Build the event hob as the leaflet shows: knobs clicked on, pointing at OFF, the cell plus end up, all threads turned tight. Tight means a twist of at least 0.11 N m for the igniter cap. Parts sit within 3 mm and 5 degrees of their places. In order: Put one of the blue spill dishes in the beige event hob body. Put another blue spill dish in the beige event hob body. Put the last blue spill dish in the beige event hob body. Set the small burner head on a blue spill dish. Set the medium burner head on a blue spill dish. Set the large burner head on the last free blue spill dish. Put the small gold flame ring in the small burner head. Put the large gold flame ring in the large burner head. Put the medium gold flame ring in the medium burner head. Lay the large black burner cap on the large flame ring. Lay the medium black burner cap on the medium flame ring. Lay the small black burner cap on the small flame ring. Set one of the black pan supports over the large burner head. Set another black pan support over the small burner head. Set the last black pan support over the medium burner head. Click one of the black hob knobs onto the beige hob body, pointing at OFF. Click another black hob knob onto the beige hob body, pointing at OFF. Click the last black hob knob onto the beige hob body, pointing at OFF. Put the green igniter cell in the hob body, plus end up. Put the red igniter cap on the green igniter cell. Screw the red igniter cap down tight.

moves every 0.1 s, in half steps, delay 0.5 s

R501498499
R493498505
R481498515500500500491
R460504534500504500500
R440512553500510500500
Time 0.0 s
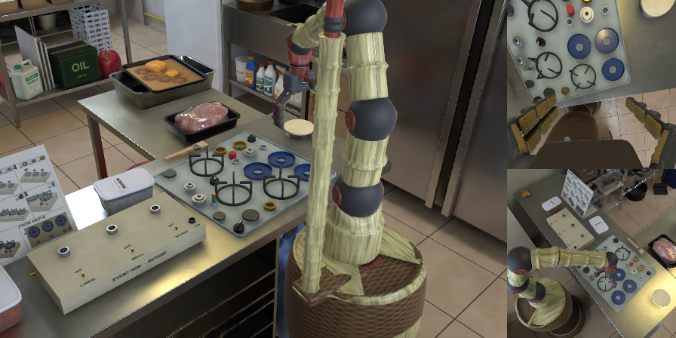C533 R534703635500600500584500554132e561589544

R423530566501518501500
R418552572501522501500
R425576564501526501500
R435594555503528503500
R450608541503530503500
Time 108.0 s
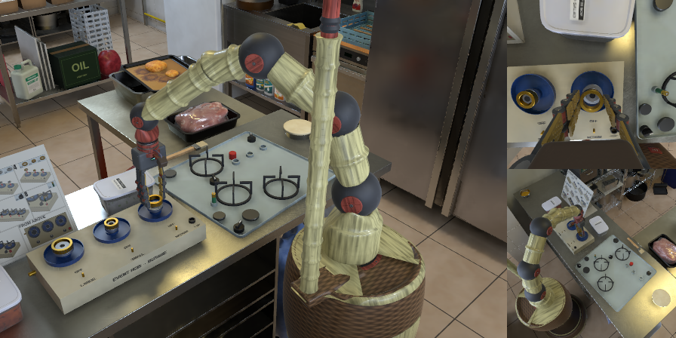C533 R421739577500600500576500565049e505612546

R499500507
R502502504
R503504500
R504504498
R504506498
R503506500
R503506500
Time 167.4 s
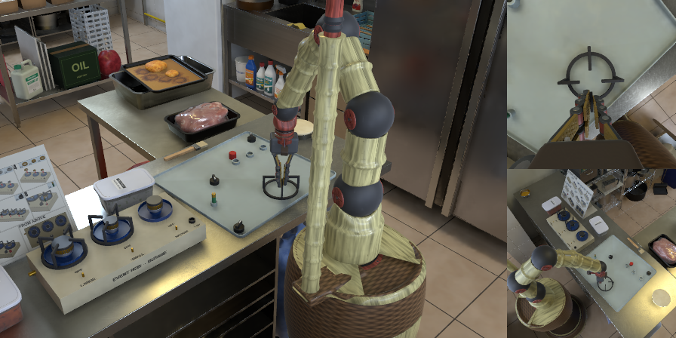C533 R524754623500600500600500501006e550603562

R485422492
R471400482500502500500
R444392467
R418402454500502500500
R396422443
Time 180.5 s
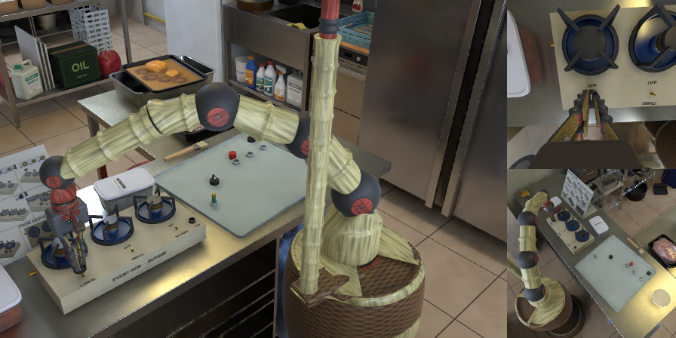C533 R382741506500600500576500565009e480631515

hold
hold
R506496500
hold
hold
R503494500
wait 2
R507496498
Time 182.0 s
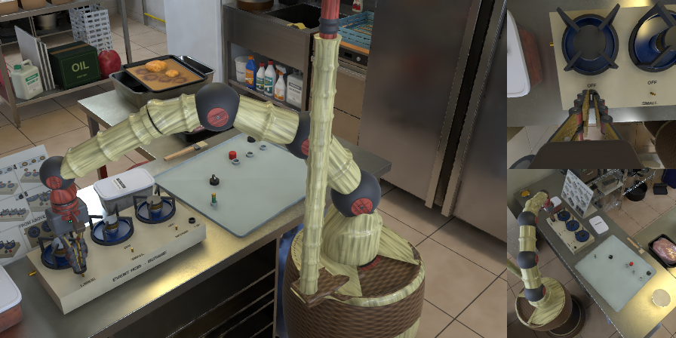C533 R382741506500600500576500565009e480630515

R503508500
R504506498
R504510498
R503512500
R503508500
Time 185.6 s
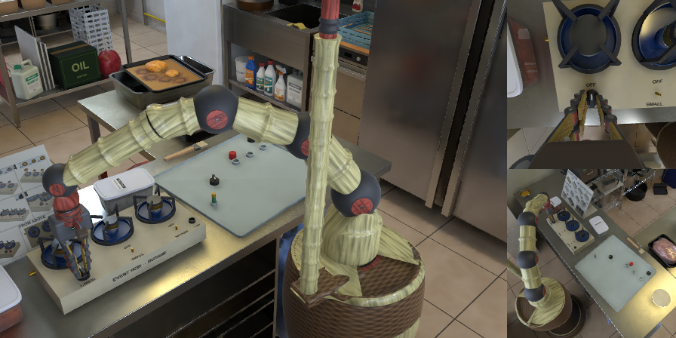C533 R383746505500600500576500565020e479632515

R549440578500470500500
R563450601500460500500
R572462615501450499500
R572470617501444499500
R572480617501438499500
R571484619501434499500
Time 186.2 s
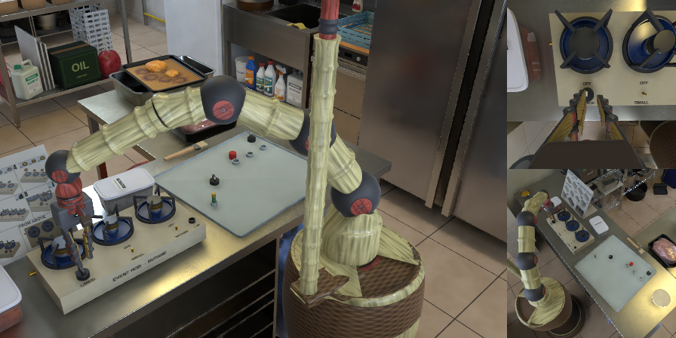C533 R387735512499600500570500571023e487623519

R574490619503430497500
R574490619503426497500
R574492619503424500500
R574494622503422500500
R574498622503420500500
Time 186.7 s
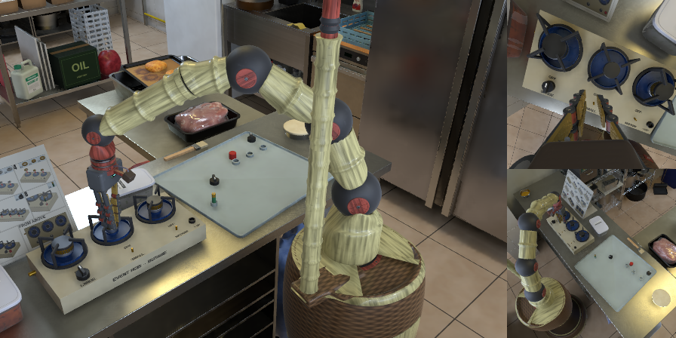C533 R404727540499600499530501595023e501611532

R574498622503420497500
R573500620504420498500
R573502620504422498500
R574506619503422500500
R573510620501424499500
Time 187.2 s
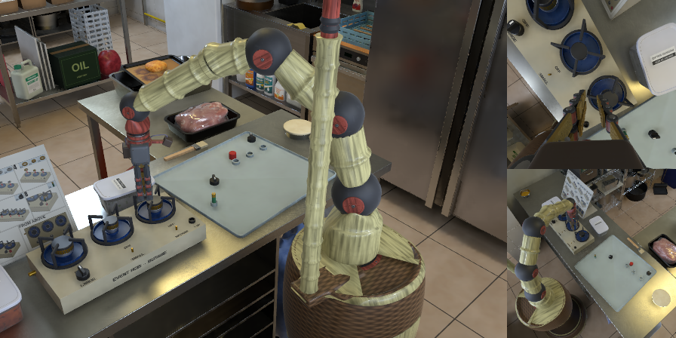C533 R421726571499600499466500594023e512607543

R573518620501428499500
R571524619503432500500
R571532616503434500500
R571542613504438498500
R565558605504446498500
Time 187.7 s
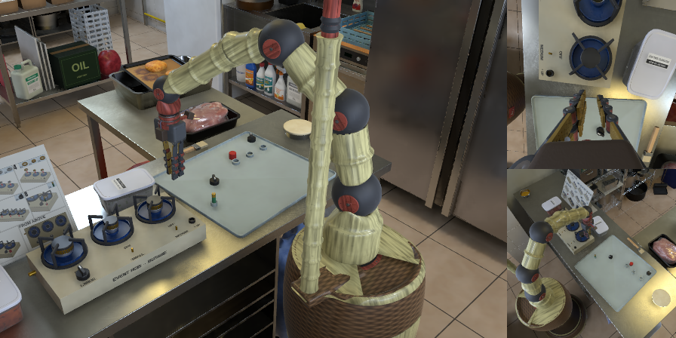C533 R439727601499600499414500552023e518606555

R557572593503452500500
R541580568503462500500
R527578542503474500500
R514562518503486500500
R506540505
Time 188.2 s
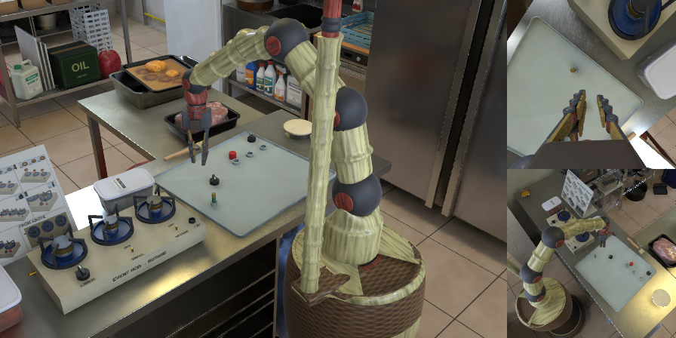C533 R455735631500600499400500497023e521612570

R503518500
hold
hold
hold
hold
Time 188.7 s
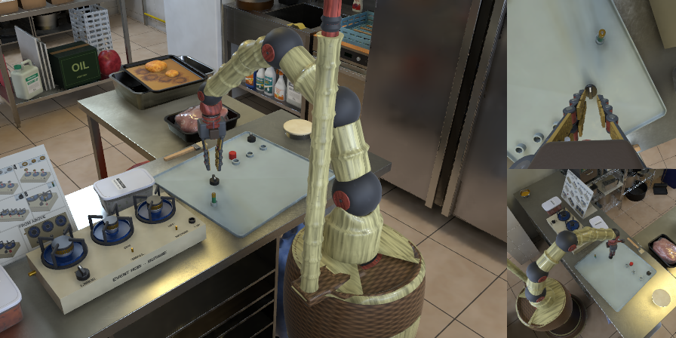C533 R463753643500600500404500473023e519621579

R500498500
hold
hold
hold
R501506499
R503516497
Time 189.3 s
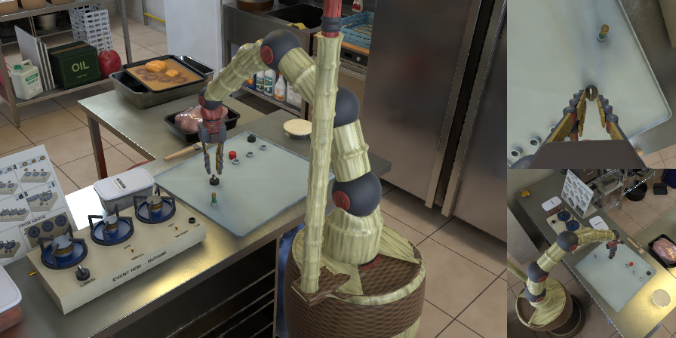C533 R463755643500600500404500473023e518621580

R503526497500498500500
R503528500500498500477
R503524500
R504518498
hold
hold
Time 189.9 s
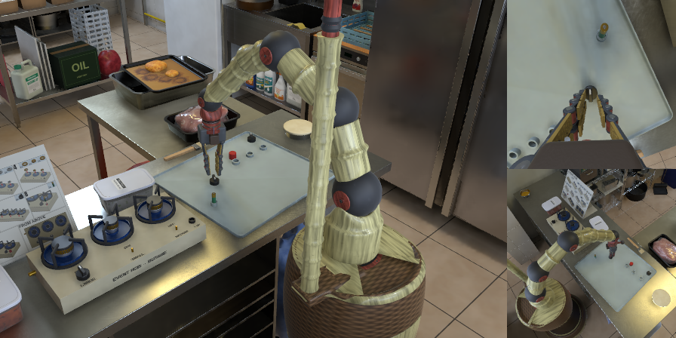C533 R462758643500600500404500473023e517623581

hold
hold
hold
R503480500
R503456497500504500500
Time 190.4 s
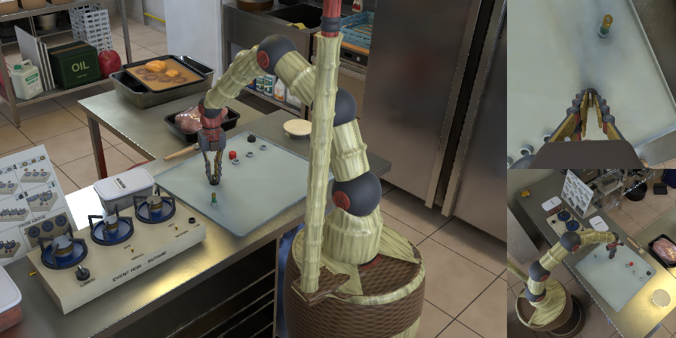C533 R463763643500600500404500472010e516625582

R498422490500516500500
R493402475500530500500
R480388456500546500500
R472390432499558501500
R461404412497568500500
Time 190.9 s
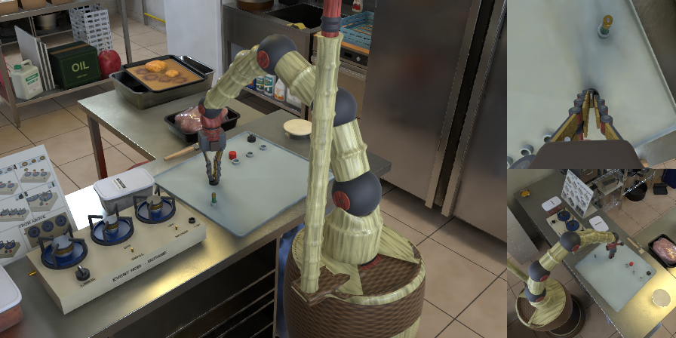C533 R462761643500600500404500472009e517623581

R455420396497574500500
R451442387497580500500
R447456381497584500500
R447468379497588500500
R446476377497590500500
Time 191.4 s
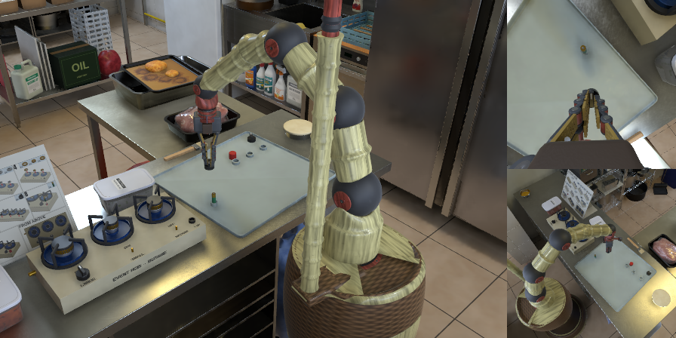C533 R458737633499600501400499507009e522610567

R447486376497592500500
R447492376497592503500
R447498376497592503500
R446500374497590503500
R444504373497588500500
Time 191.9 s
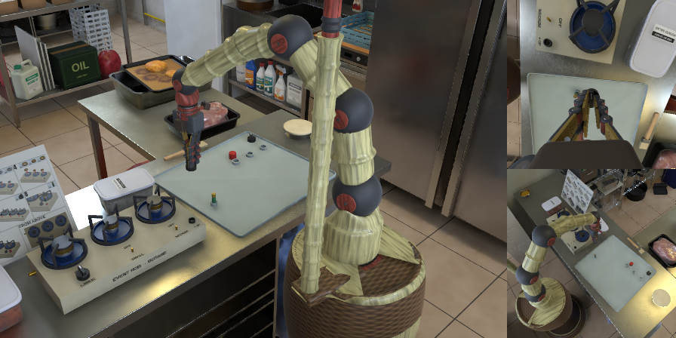C533 R445725604500600501429499571009e522604551

R444506373497586500500
R444512373497582500500
R446518374497576503500
R447528379497568503500
R452536385497558503500
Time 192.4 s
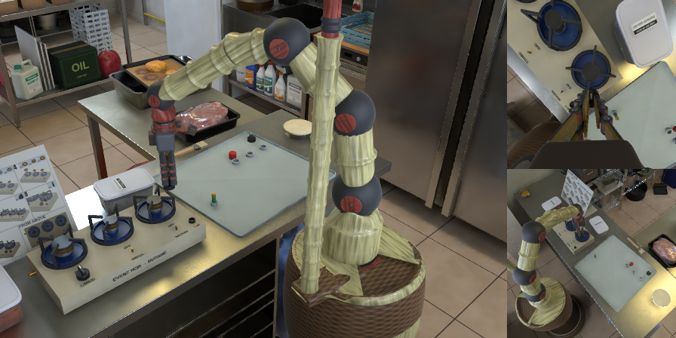C533 R431724573500600501501499600009e517603540

R462548407499546501500
R472554432499532501500
R486550464499518501500
R496534486
R503516497
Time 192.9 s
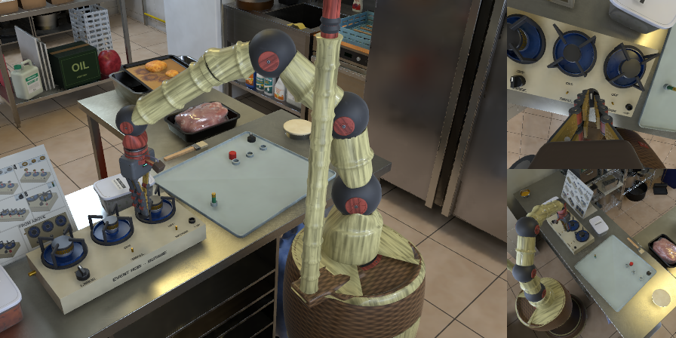C533 R417729542501600501562499579009e507608529

R504504498499500501500
hold
hold
hold
hold
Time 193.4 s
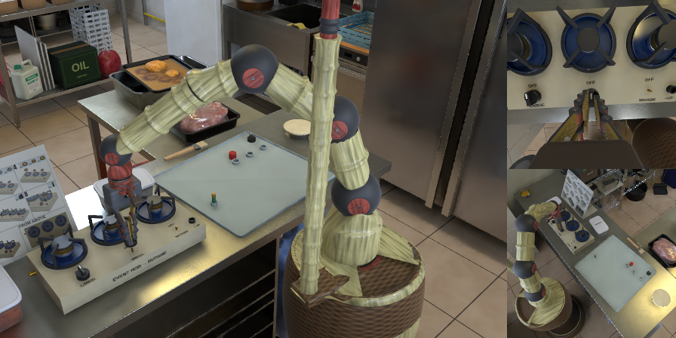C533 R412740531500600501576499565009e501613526

hold
hold
hold
hold
hold
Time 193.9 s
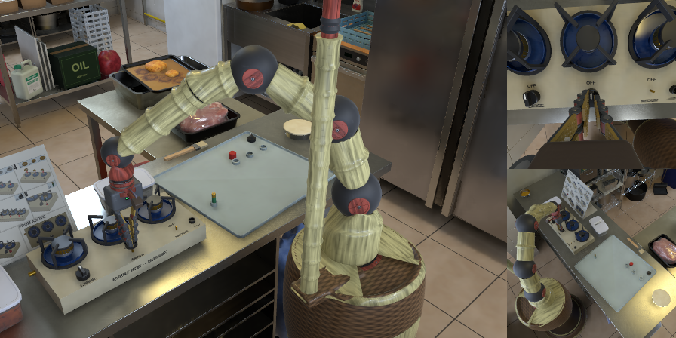C533 R412741530500600500576500565009e500613526

R504496498
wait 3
R503498500
R503500500
R503504500
R504506498
R504506498
R503506500
R503506500
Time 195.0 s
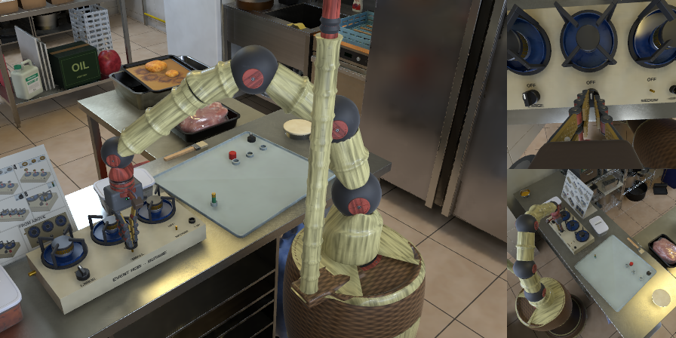C533 R412741530500600500576500565009e500613526

R503508500
R503510500
R503514500
R503518500
R503522500
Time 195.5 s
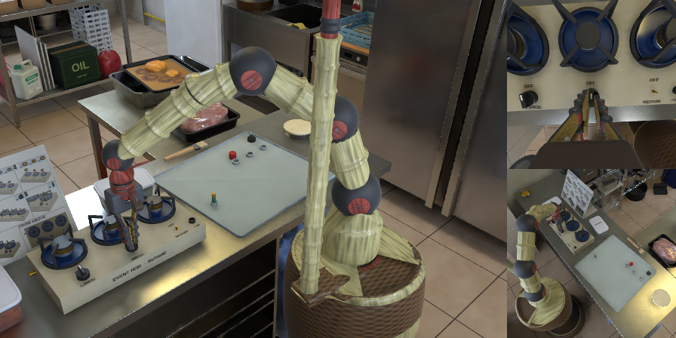C533 R412743530500600500576500565009e499614526

R503526500
R500498500
R503498500
hold
hold
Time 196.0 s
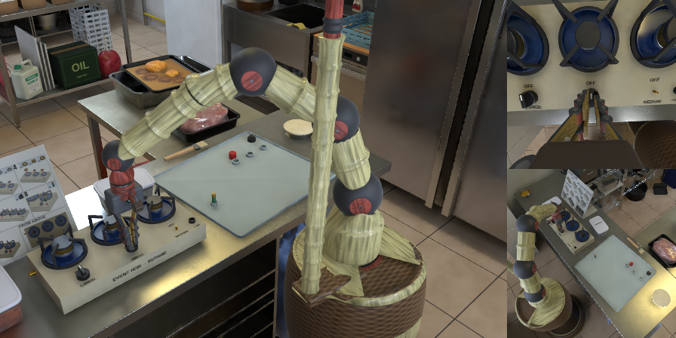C533 R412743530500600500576500565009e499615526

R503498500
hold
hold
R504498501
hold
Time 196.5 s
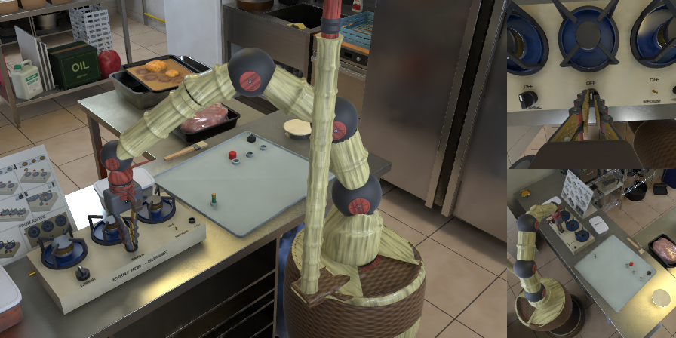C533 R412743530501600500576500565009e499614526

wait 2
R503496500
R503494500
hold
R503496500
R504500498
R504506498
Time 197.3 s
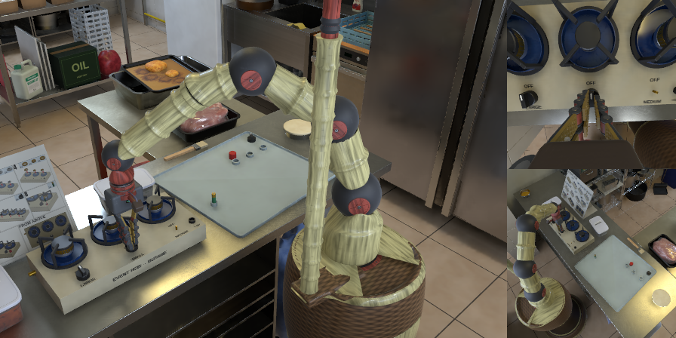C533 R412743530500600500576500565009e500614526

R504510498
R504514498
R504518498
R504522498
R504528498
R500498500
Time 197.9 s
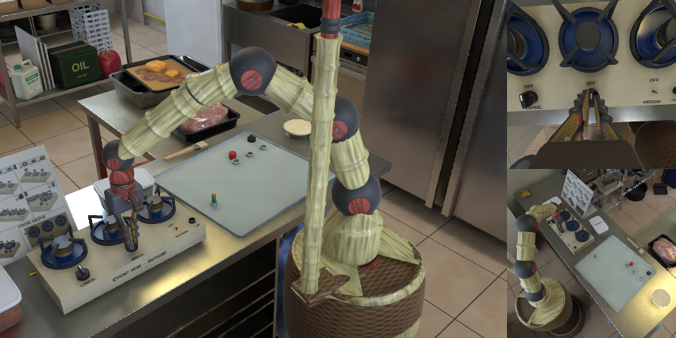C533 R412743530500600500576500565009e499614526

R503498500
hold
hold
hold
hold
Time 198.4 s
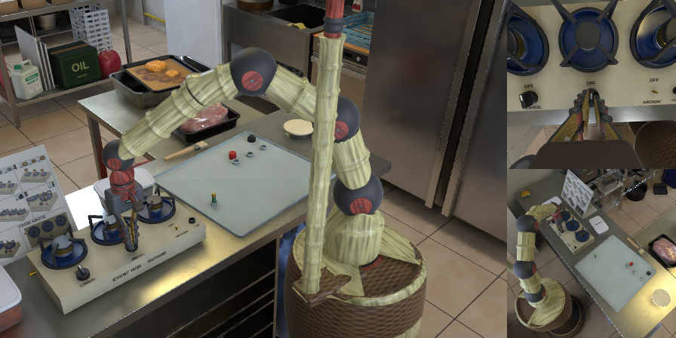C533 R412743530500600500576500565009e499615526

hold
R505500497
hold
R505502497
R503500497
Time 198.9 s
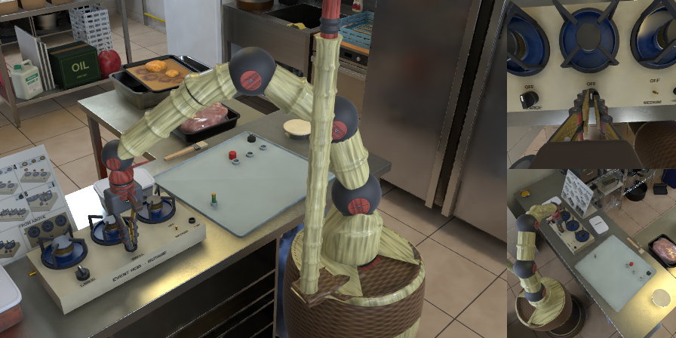C533 R412743530500600500576500565009e500614526

hold
R500494500
R500496503
R502496504
R503496503
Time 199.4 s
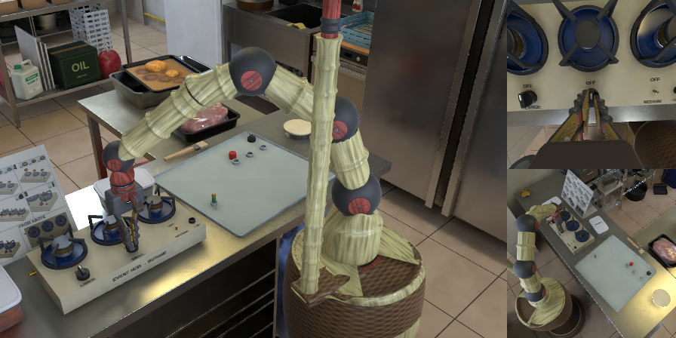C533 R412744530500600500576500565009e499614526

R504496504
R506496502
R507496501
R507496498
R505496497
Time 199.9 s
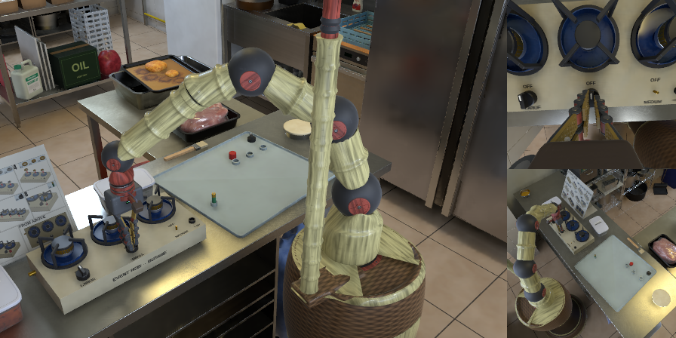C533 R412744530500600500576500565009e499614526

R504496498
R503496500
R501498501
R501504501
R503508500
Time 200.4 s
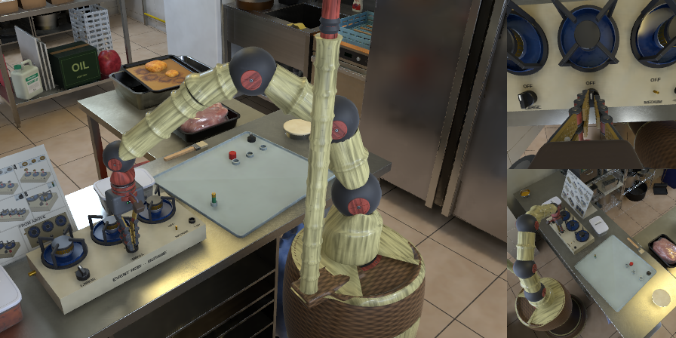C533 R413744530500600500576500565009e500614526

R503510500
R503508500
R503508500
R503510500
R503514500
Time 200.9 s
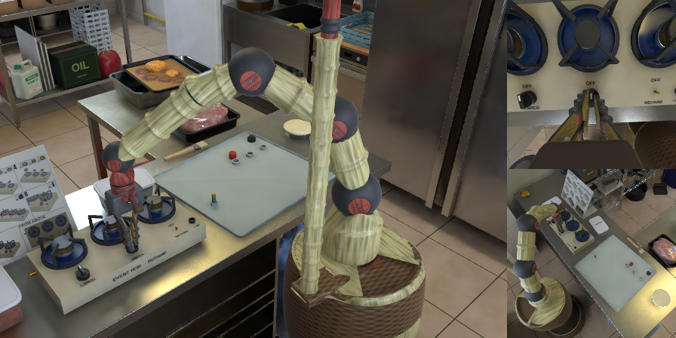C533 R412745530500600500576500565009e499615526

R503518500
R503522500
R503522500
R500498500500500500500
R501498501
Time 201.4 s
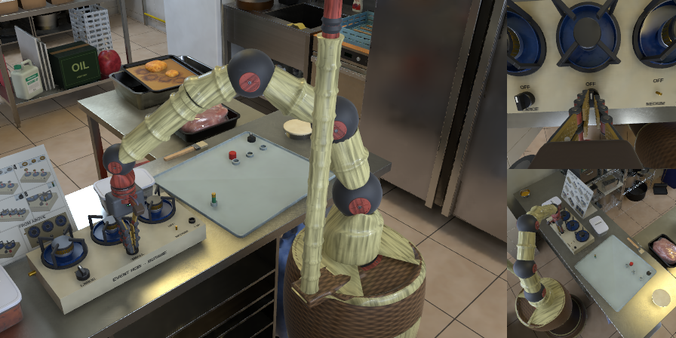C533 R412746530500600500576500565009e498615526

hold
hold
hold
hold
R503494500
